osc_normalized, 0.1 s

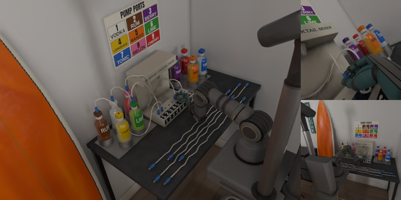R 619 -197 86, 97 24 -7, 25 -95 20, 8, tips 16 30 105, 21 50 106, 5 50 105. Base. Camera -172 797 1072, 56 -55 -62, -75 -65 -11

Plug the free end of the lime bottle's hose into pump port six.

[0.000, 0.003, -0.018, -0.051, -0.019, -0.001, 1.00, 0.000, 0.000, 0.000, 0.000, 0.000, 0.000, 0.000, 0.000, 0.000, 0.000, 0.000, 0.000]
